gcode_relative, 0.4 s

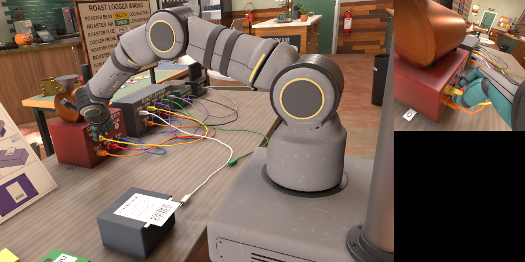R 683 -135 98, 52 -1 -85, -1 -100 1, 4, tips 8 28 103, 13 52 106, 6 38 52. Base. Camera 0 523 448, 43 -82 -37, -90 -43 -8

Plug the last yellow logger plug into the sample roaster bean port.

G91 G1 X-5.2 Y-2.4 Z7.2 A0.0 B0.0 C0.0 S13.0
M100 (thumb) 1.7 -9.4 1.2
M100 (index) 0.0 8.5 -0.2
M100 (middle) 0.0 -1.0 4.1
